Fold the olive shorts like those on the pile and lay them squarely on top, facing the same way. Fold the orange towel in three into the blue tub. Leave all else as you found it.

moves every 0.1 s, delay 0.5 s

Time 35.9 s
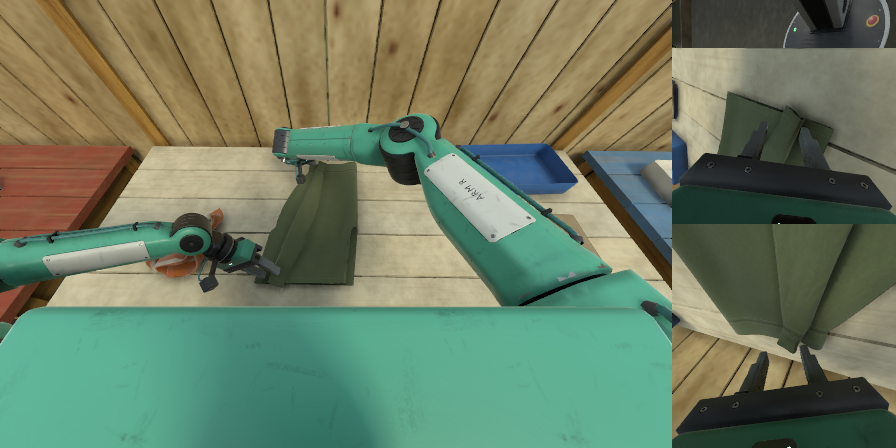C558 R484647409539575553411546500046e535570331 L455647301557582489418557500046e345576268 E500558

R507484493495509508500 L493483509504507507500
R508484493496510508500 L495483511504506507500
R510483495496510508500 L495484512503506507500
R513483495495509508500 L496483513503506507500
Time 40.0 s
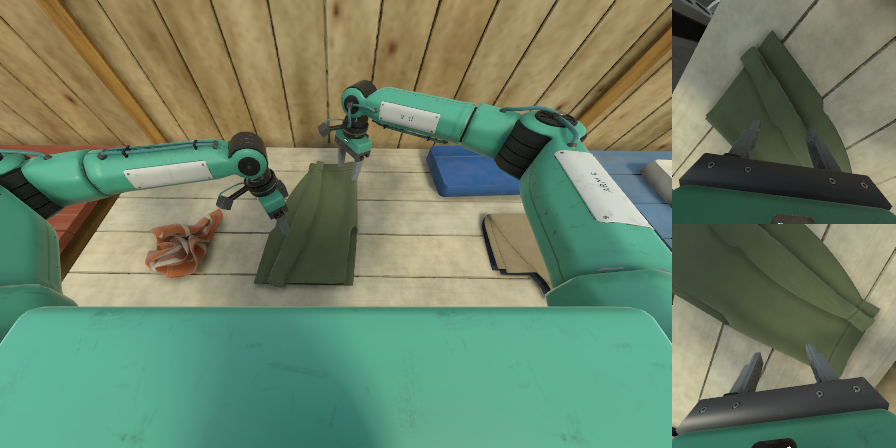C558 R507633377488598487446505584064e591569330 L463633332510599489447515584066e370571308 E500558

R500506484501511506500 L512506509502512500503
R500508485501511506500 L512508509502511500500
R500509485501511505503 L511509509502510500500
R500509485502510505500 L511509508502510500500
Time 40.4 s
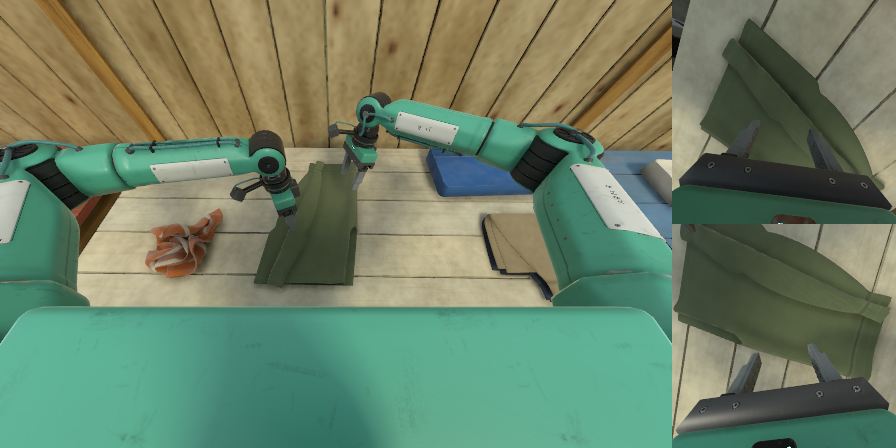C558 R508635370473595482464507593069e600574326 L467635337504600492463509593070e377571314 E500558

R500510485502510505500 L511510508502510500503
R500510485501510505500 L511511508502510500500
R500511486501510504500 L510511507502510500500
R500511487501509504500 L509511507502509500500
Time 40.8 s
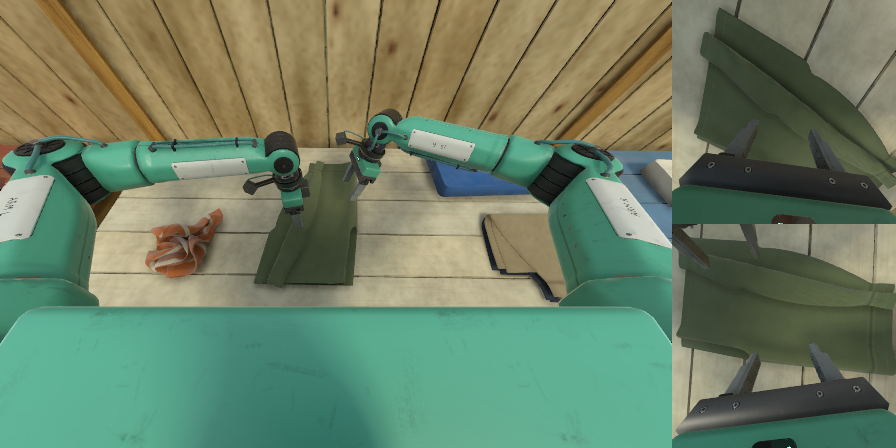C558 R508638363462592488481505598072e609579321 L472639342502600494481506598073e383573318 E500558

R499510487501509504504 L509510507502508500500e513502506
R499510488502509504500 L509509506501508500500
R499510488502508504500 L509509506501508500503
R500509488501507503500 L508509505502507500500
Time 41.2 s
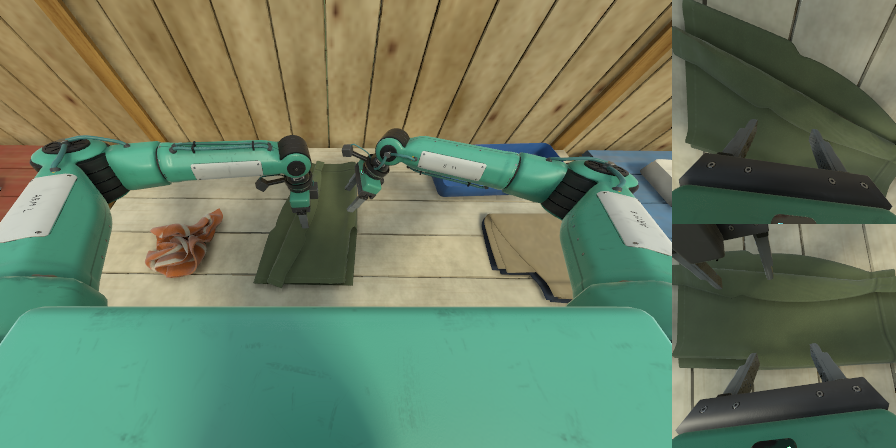C558 R508643357454589497496502600075e616583315 L477643346501600496496504600076e389575321 E500558

R500508490501506503500 L507508504502506500500
R499507491501506503500 L506508503501506500500
R499506492501505502500 L505507503501506500500
R499503494500503501500 L503503502
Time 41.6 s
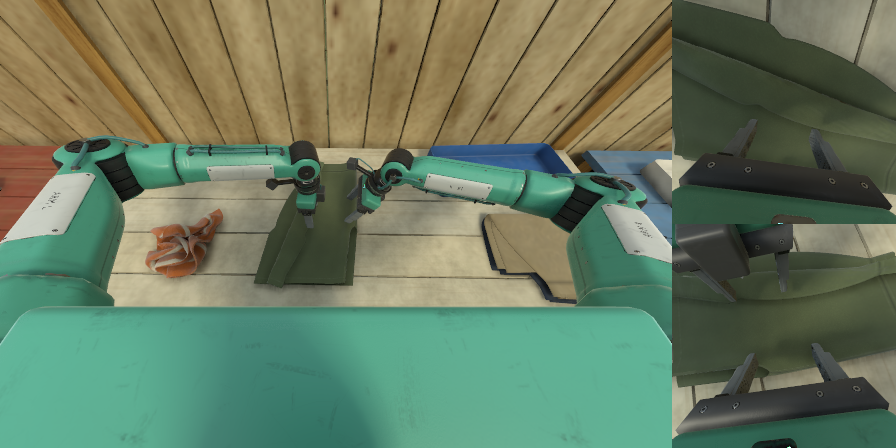C558 R507648352449586505510500599079e621587310 L481648349500600498510502599076e394576324 E500558

hold
hold
hold
hold
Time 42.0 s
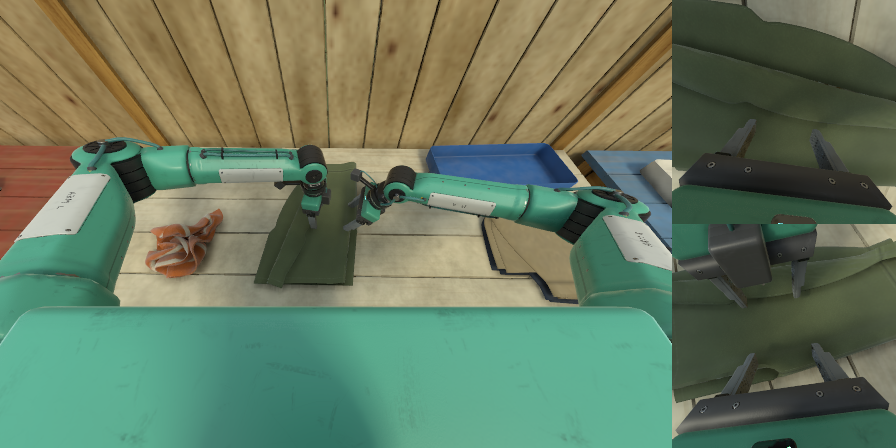C558 R507652347445583512521500598079e624591306 L485653351500600500520500598079e398578325 E500558

hold
R498499499 L498499499
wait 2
R499499499
hold
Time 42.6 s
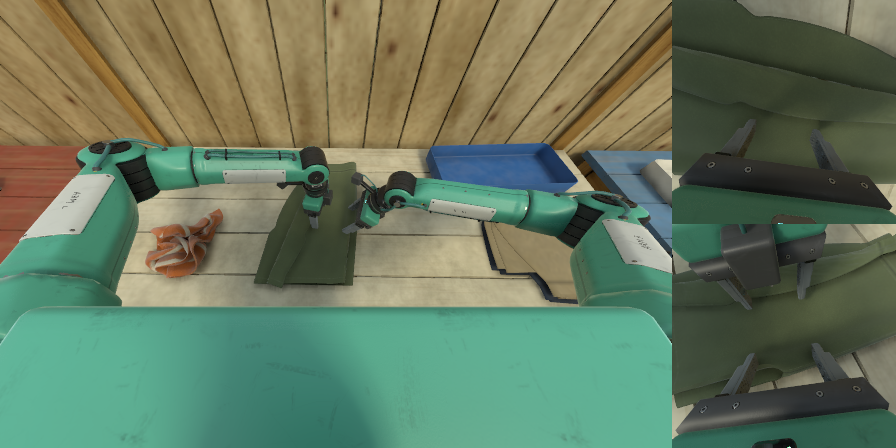C558 R507653346445582513523500597079e624592305 L486654352500600500523500597079e399579325 E500558

hold
R499500499
R498502500
R498503500
R498503500
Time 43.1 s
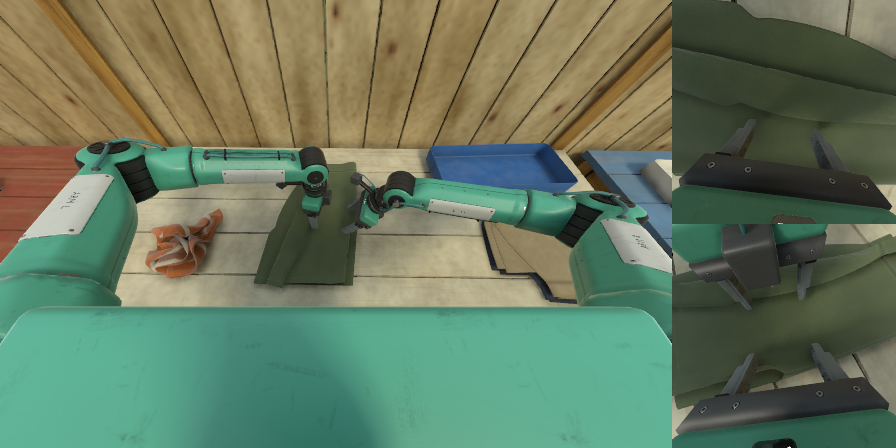C558 R507653346445582513523500597079e624593305 L485654352500600500523500597079e398579325 E500558

R498502499
R498502499
R497502499
R497502499
R497502500
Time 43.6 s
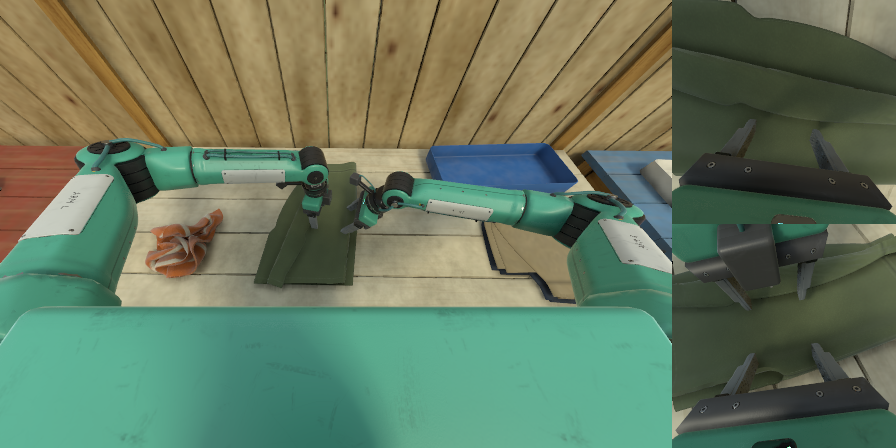C558 R506654346445582513523500597079e623593305 L485654352500600500523500597079e398579325 E500558

R498503500
R498503499
R498502499
R498502500
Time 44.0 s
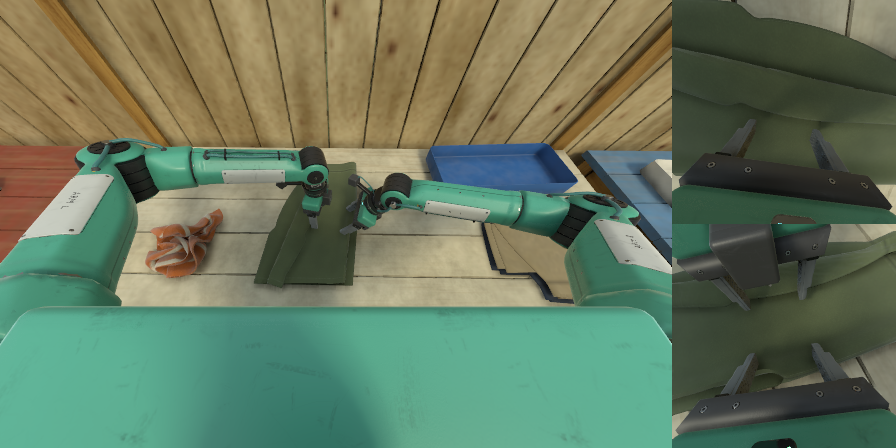C558 R505655346445582513523500597079e622594306 L485654352500600500523500597079e398579325 E500558

R498502500
R497502500
R497502500
hold
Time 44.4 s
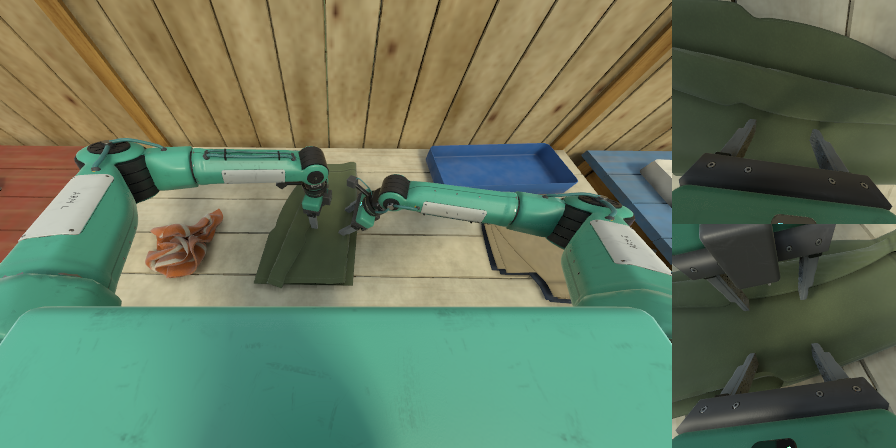C558 R504657347445582513523500597079e621595306 L485654352500600500523500597079e398579325 E500558

hold
hold
R499501499
R498502499
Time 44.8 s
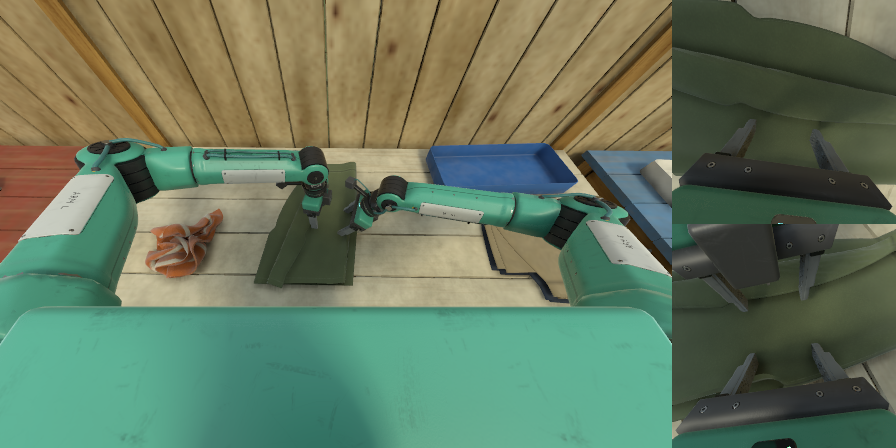C558 R503658347445582513523500597079e620596306 L485654352500600500523500597079e398579325 E500558

R498502499
R498502500
R498502500
R498503499
hold
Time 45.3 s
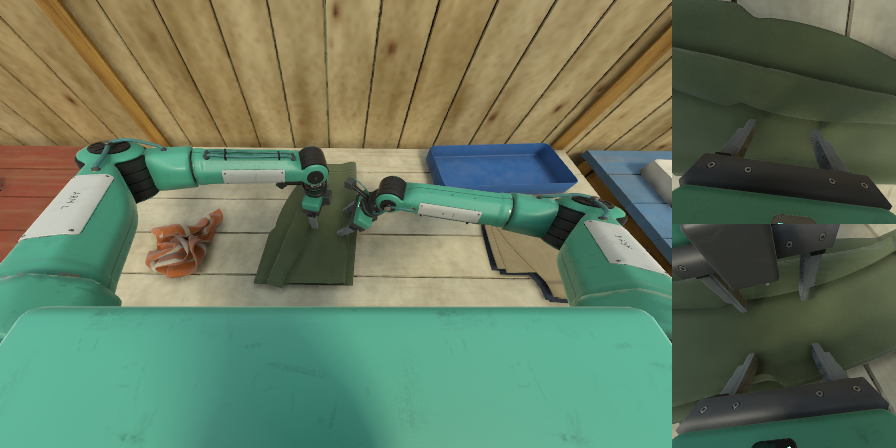C558 R503658347445582513523500597079e620596307 L485654352500600500523500597079e398579325 E500558

hold
hold
hold
R498503499
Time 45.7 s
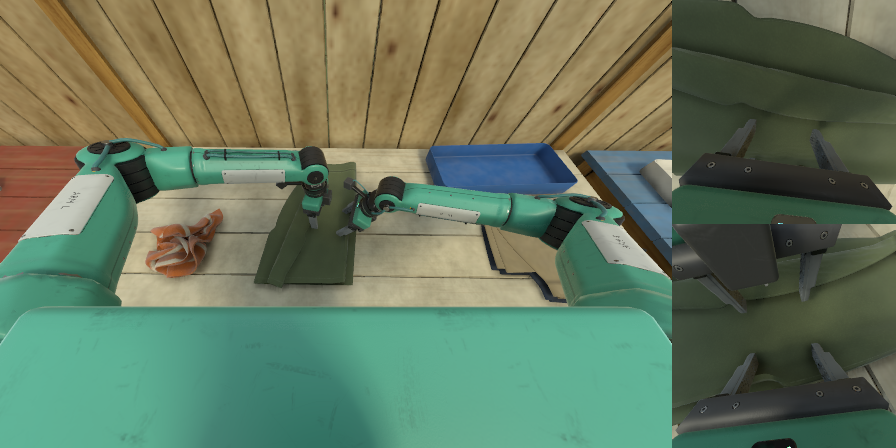C558 R502659347445582513523500597079e619597307 L485654352500600500523499597079e398579326 E500558

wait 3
L499503499
R499504499 L499506499
L499507499
L500506500
L500504500
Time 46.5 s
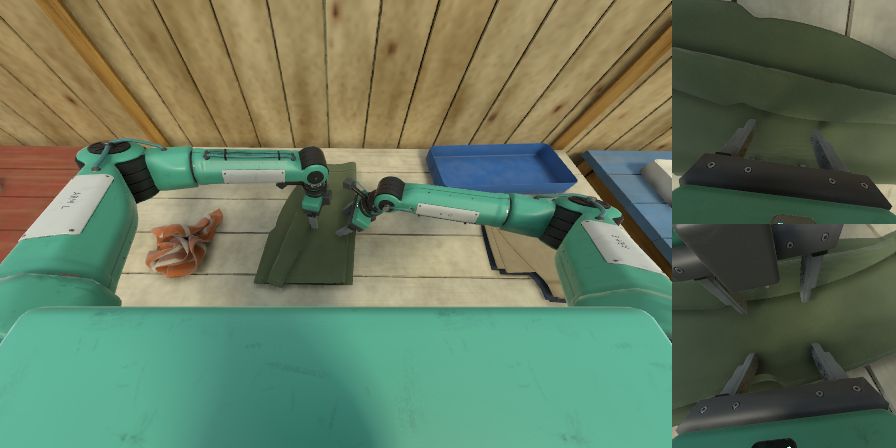C558 R502659347445582513523500597079e619597307 L485654352500600500523500597079e398579326 E500558

hold
hold
hold
hold
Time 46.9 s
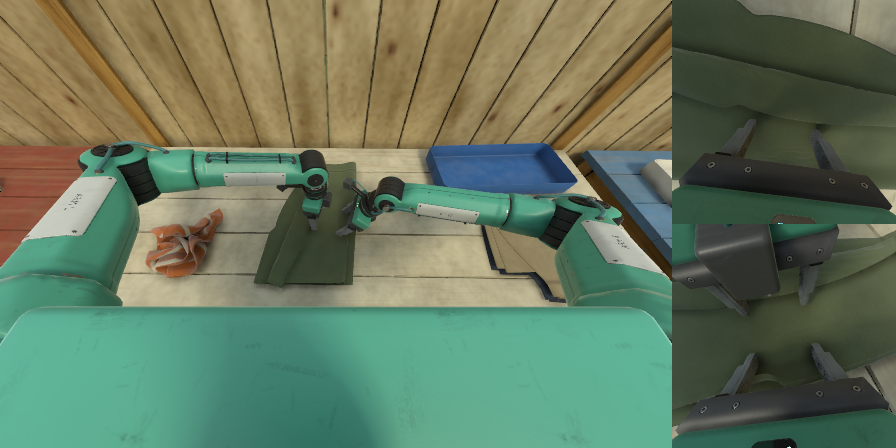C558 R502659347444582513523500597079e619597307 L485657352500600500523500597079e398580325 E500558

hold
L499500499
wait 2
L500500500
L500501500
hold
L499500499
L499500499
hold
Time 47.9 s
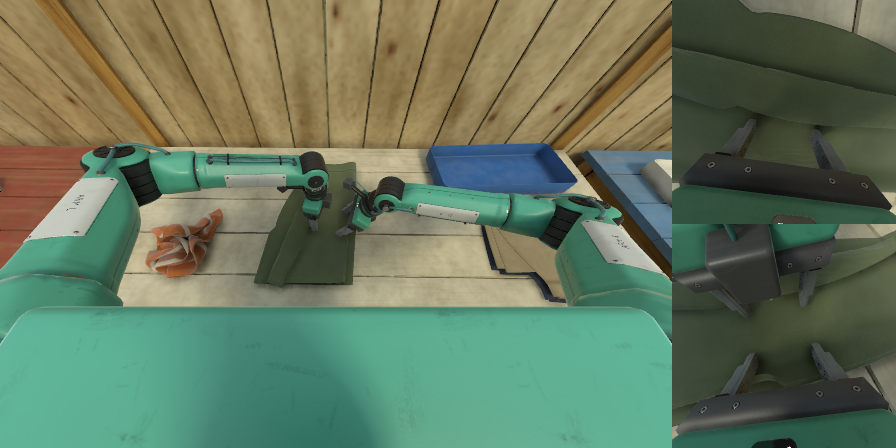C558 R502659347444582513523500597079e619597307 L485657352500600500523499597079e399581325 E500558

L500500499
hold
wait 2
L493500501
L488501502
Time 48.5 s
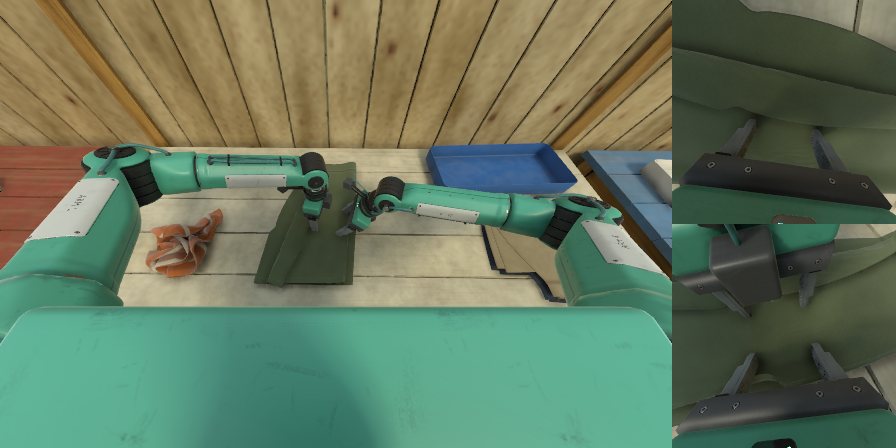C558 R502659347444582513523500597079e619597307 L485658352500600500523499597079e399581325 E500558

L486501502
L485500503
L486499503
L486499502
L486499502
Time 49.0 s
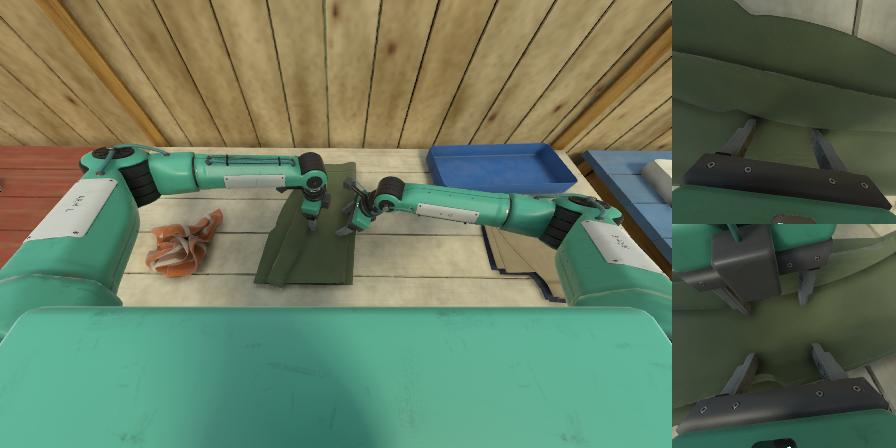C558 R502659347444582513523500597079e619597307 L483658353500600501523499597079e398581325 E500558

L486499503
L486500503
L487500502
L486499502
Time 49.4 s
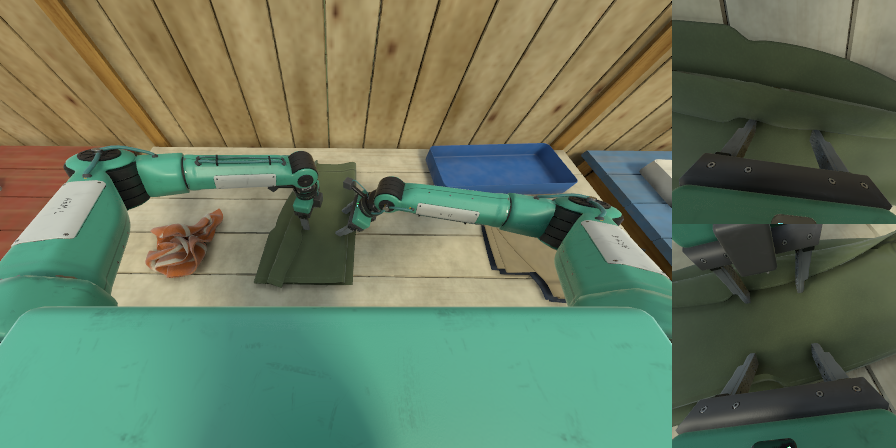C558 R502659347444582513523500597079e619597307 L477659354500600500523499597079e393581323 E500558

L486499503
L487500503
L486500502
L486499502
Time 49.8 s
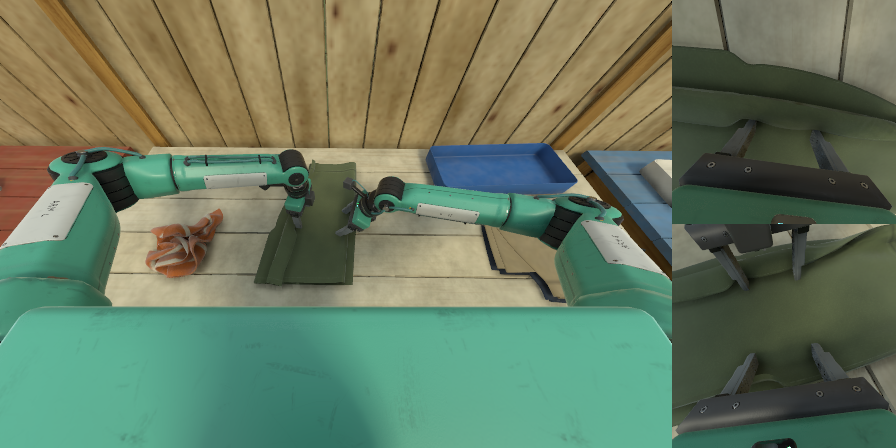C558 R502659348444582513523500597079e619597307 L471659356500600500523499597079e389580321 E500558

L486499502
L486500503
L487500503e494496497
L486499503
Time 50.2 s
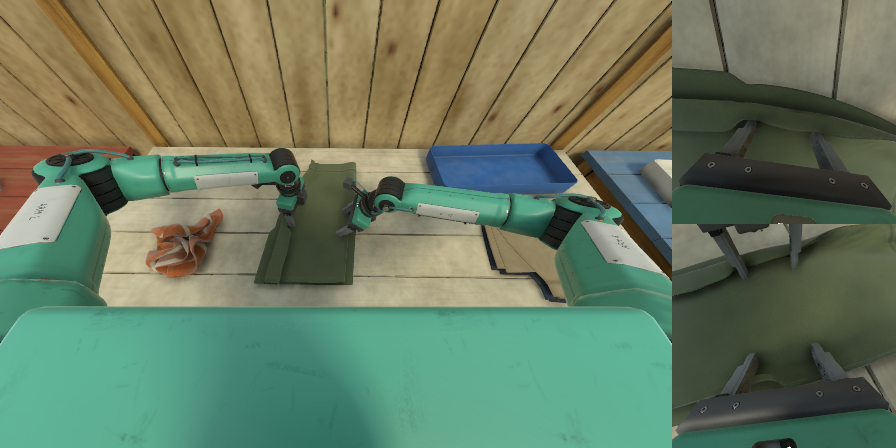C558 R502659348444582513523500597079e619597307 L465659357500600501523499597079e385579318 E500558

L486499503
L487500502
L486500502
L486499503
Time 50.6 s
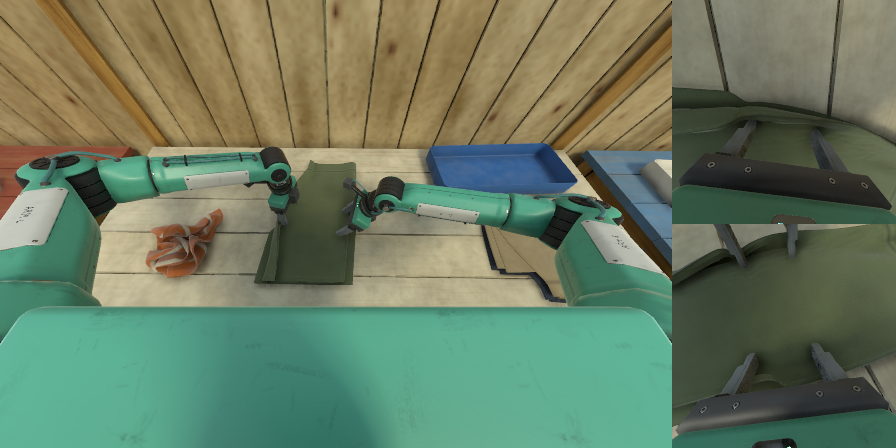C558 R502659348444582513523500597079e619597307 L460659358500600500523499597079e381579316 E500558

L487499503
L487499503
L487499502
L486500502
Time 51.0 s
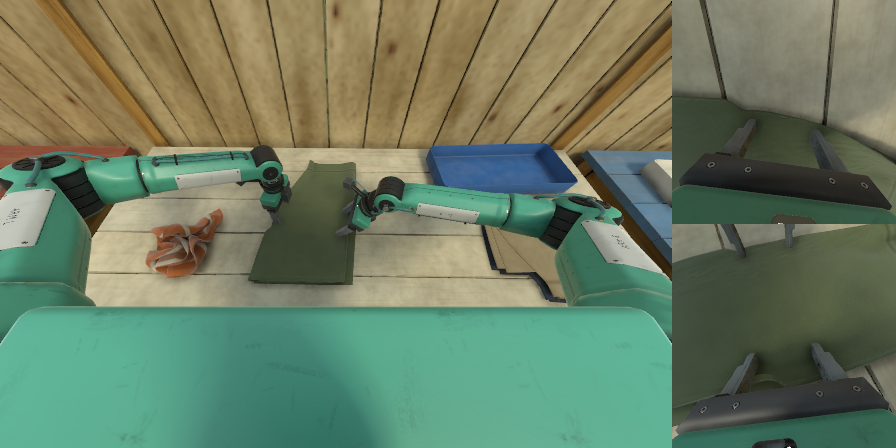C558 R502659348444582513523500597079e619597307 L454659360500600500523500597079e377577314 E500558

L487500502
L492499501
L498499500
hold
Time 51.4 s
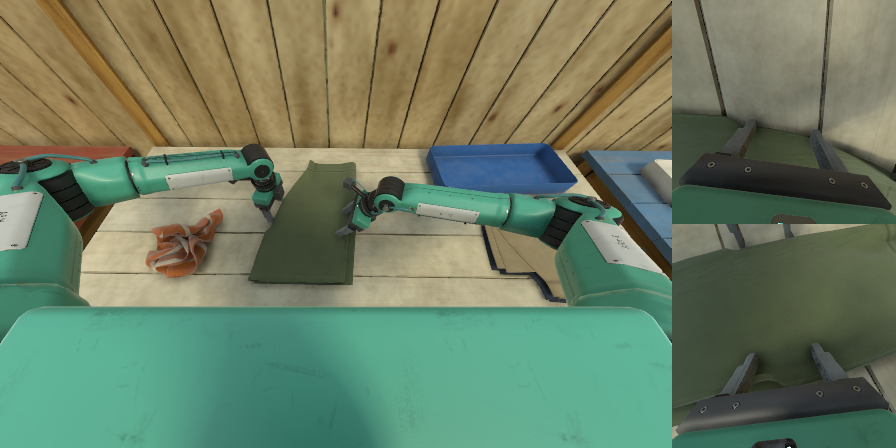C558 R502659348445582513523500597079e619597307 L448658361500600501523499597079e374576311 E500558

hold
hold
hold
R500500499501500499497 L500496500
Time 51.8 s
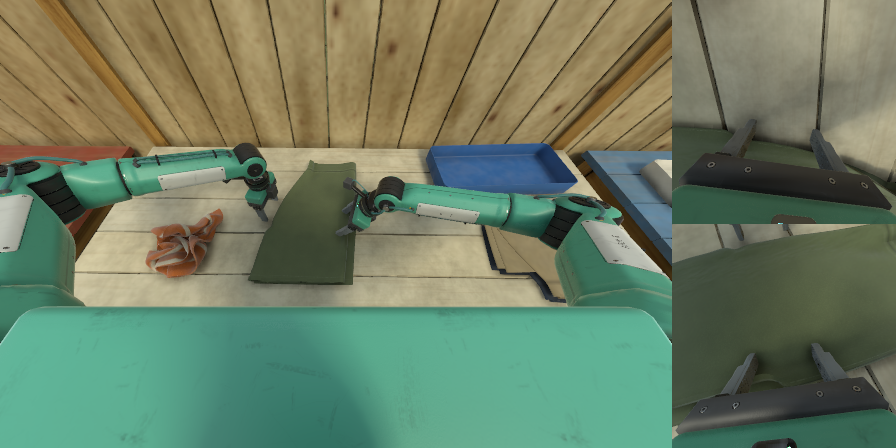C558 R502659348445582513523500597079e619597307 L443659362500600501523499597079e371576309 E500558

R501496499 L501492500500500500497
R502492500500499499500 L501490500500499499500
R503489500500499499497 L501489501
R503487500500499499500 L501489502499499499500
R503487501500499499500 L501489502499499499497e501492503
R504487502500499498500 L502489503e502492504
R504488502500499498500 L502489505500499499500e503498503
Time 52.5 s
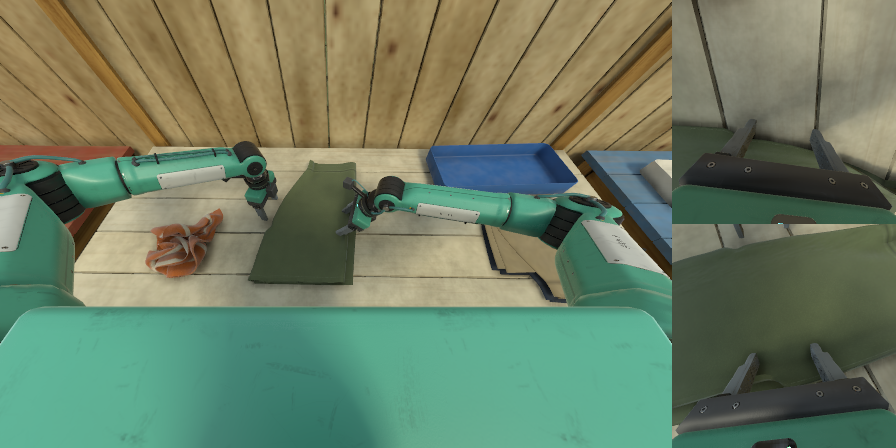C558 R502658347445583513523500597076e619596307 L444657362500600500523500597076e371575309 E500558

R504489502499498498500 L503490506500498499500e503498503
R505490504499498497496 L504491506500498499495e505498505
R506491511500498496500 L508492510499498498500
R507491518500497495497 L511492514499497497497
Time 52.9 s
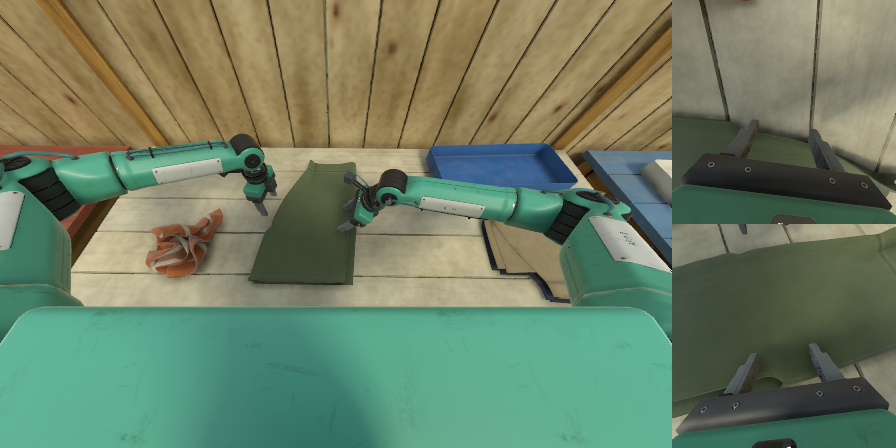C558 R504653348446583512521500598073e620593308 L444652363502600499521500598073e371573309 E500558

R507491526499497495500 L515492519500497497500
R508492532499497495497 L518493523500497498497
R509492538499497494500 L521493526500497498500
R509492542499497494497 L524493527500497497497
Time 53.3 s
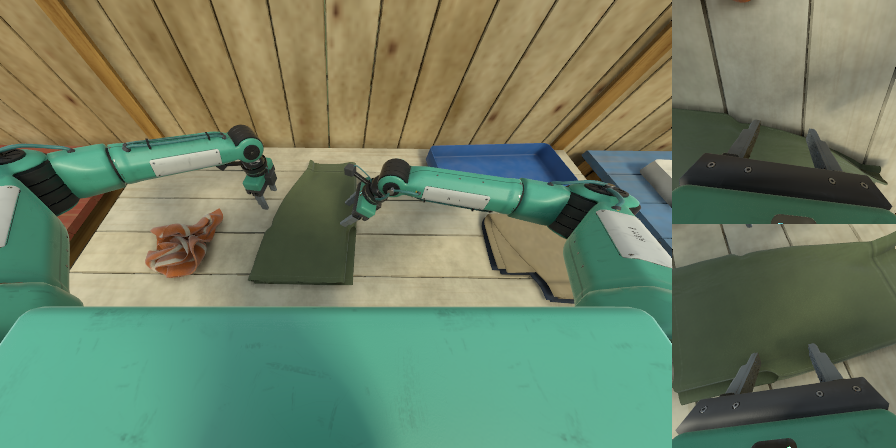C558 R505648350449586510519500598069e620589310 L445648366504600499519500598068e372571310 E500558

R509492543499497494500 L524494527500497497500
R508493543500497494497 L523494527501497497500
R506495539500497494500 L521495525501497497500e528500515
R505496534500497495500 L520497523500497498495
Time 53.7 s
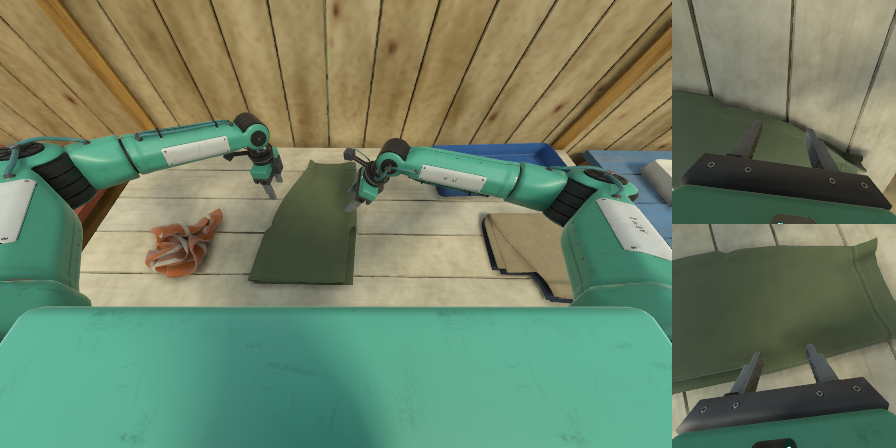C558 R509645361455589507514499599063e617585314 L451645375508600498515500599062e378571315 E500558

R504498527500498495500 L517498519500497498500
R503499522500498495496 L514499515500497498500
R501501518500498496500 L510500512501498498500
R501503515500499497500 L510501511501499498500
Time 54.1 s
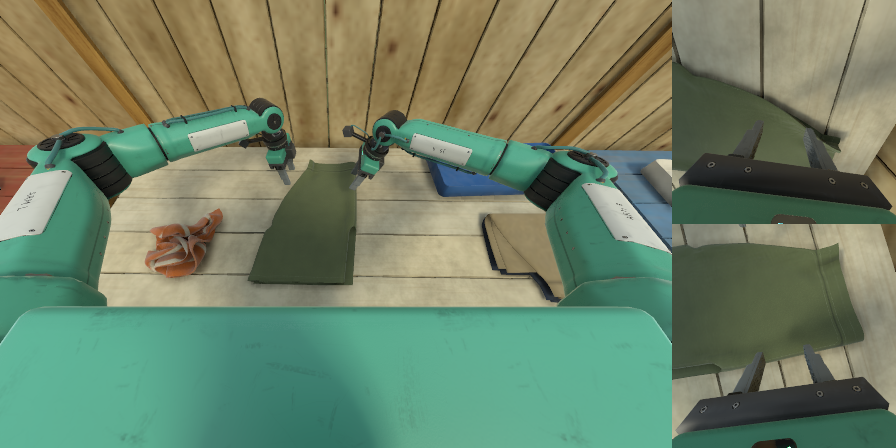C558 R512642380464593504509500600057e607581321 L462642387512599499510500599059e390573322 E500558

R501504513501499497500 L509503510500498498500
R500505512501498498500 L508504509500498499497
R500506510500498498500 L507505507501499499500
R500507508500499498497 L506506506501499499500
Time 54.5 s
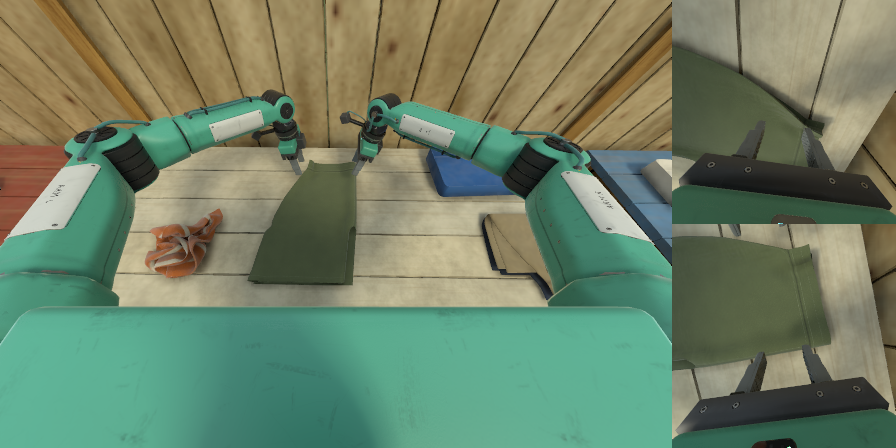C558 R514642394471596502505500600053e596578326 L469642396515599498505501600054e400573327 E500558

R499507506500499498500 L505506505500499499500
R500508504500499498500 L505505504500499499500
R499507503501499498500 L503505503500499499500
R499506502 L503504502500499499500
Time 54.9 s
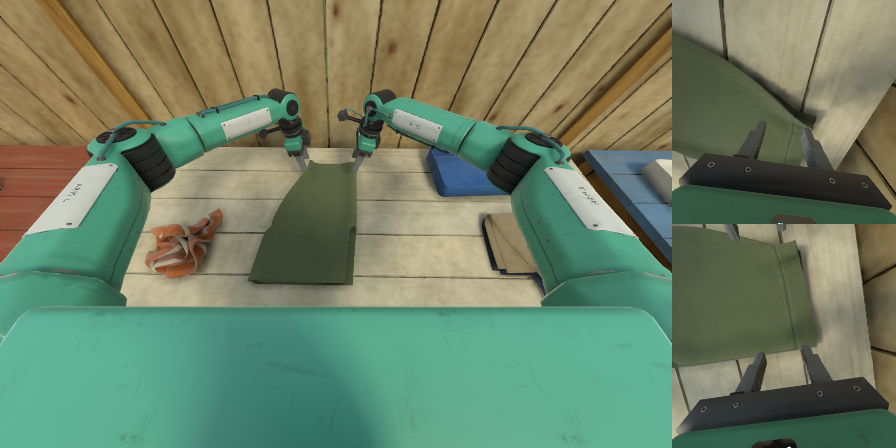C558 R514644400475597501503500600053e589578329 L473644401518598499503501600051e406575329 E500558

R500503500500500499500 L502502500
R500500499
hold
hold
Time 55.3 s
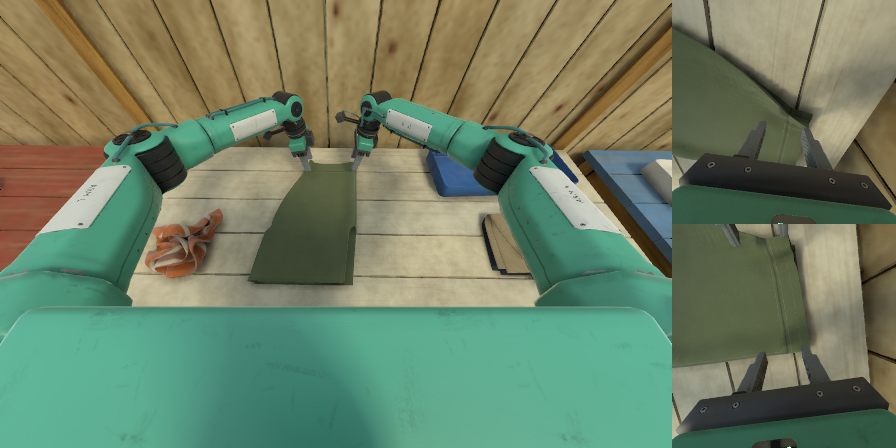C558 R514647404478597500501500600050e584579330 L476647404520598499502500600051e411577330 E500558

R500501498 L505500500
R500503498 L510502501501500500500
R500504498 L512503500
R500503499 L510504500
